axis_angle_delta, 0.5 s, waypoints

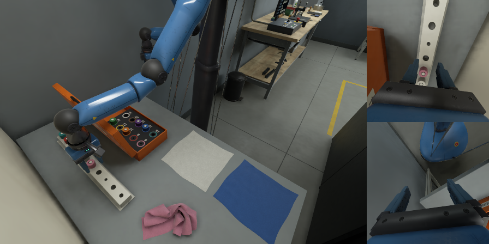R 190 -210 132, 0 0 -100, 0 100 0, 94. L 602 391 107, 0 0 -100, 90 43 0, 45. Base. Camera 474 871 701, -33 -64 -69, -90 43 4

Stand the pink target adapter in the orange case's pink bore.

right position: 0.0 0.0 0.0
left position: 1.9 -5.3 -2.0; rotation: -0.95 -0.30 0.00 0.2
base: 0.0 0.0 0.0
